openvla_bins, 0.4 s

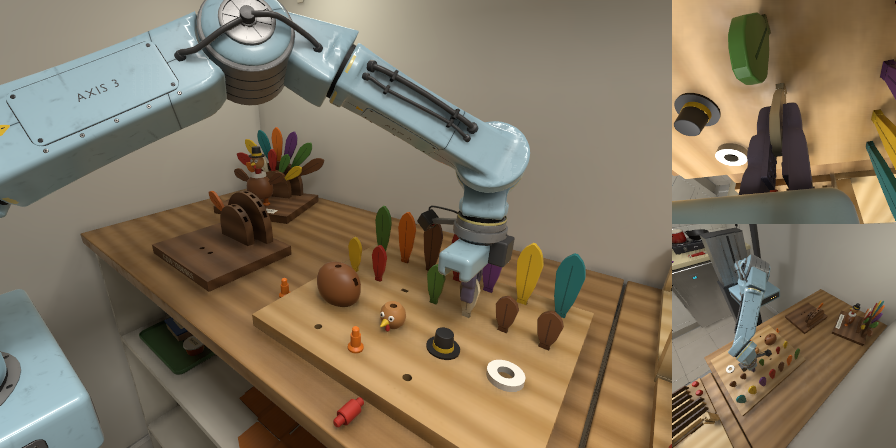R 200 99 539, 1 93 37, 67 -28 69, 6. Base. Camera 363, -1 -93 -38

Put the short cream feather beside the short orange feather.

121 84 114 127 129 126 0 128 128 128
